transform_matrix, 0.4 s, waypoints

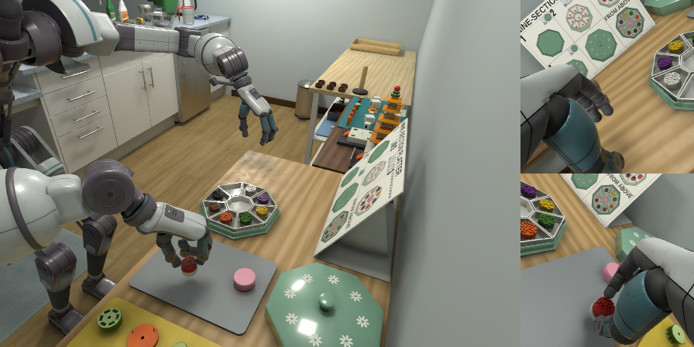R 754 -173 86, 1 1 -100, 87 50 1, 17, tips 21 32 153, 23 84 155, 9 54 84. L 677 357 136, -1 0 -100, -98 17 1, 59, tips 21 -18 153, 33 -98 154, 9 -98 154. Base. Camera 1071 -576 647, -31 78 -55, 92 39 5
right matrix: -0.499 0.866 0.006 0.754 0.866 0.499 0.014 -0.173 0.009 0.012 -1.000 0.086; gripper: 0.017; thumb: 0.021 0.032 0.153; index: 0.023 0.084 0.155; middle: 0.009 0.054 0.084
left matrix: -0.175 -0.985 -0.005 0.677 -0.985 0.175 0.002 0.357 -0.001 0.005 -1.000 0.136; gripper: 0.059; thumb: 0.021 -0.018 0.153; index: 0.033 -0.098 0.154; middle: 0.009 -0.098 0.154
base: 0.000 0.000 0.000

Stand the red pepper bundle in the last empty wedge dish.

right matrix: -0.500 0.866 0.004 0.732 0.866 0.500 0.012 -0.056 0.008 0.010 -1.000 0.095; gripper: 0.002; thumb: 0.022 0.037 0.152; index: 0.024 0.080 0.154; middle: 0.009 0.054 0.083
left matrix: -0.175 -0.985 -0.005 0.677 -0.985 0.175 0.003 0.357 -0.002 0.006 -1.000 0.136; gripper: 0.060; middle: 0.009 -0.099 0.154
